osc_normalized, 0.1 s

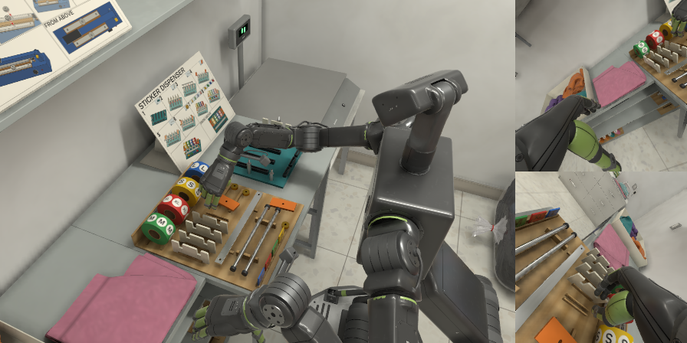R 534 10 875, 26 -2 -97, 9 100 0, 16, tips 15 32 125, 24 62 125, 7 62 125, -10 40 66, -22 39 60. L 311 440 1019, -1 0 -100, -100 0 1, 96, tips 15 12 123, 21 -106 124, 4 -106 125, -13 -107 122, -28 -104 102. Base. Camera 147 783 1792, 23 -70 -68, -95 -31 0

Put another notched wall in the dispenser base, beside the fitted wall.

[0.012, 0.051, -0.039, 0.000, 0.000, 0.000, 0.68, 0.000, 0.000, 0.000, 0.000, 0.000, 0.000, 0.000, 0.000, 0.000, 0.000, 0.000, 0.000, 0.000, 0.000, 0.000, 0.000, 0.000, 0.000, 0.000, 0.000, 0.000, -1.00, 0.000, 0.000, 0.000, 0.000, 0.000, 0.000, 0.000, 0.000, 0.000, 0.000, 0.000, 0.000, 0.000, 0.000, 0.000, 0.000, 0.000, 0.000]
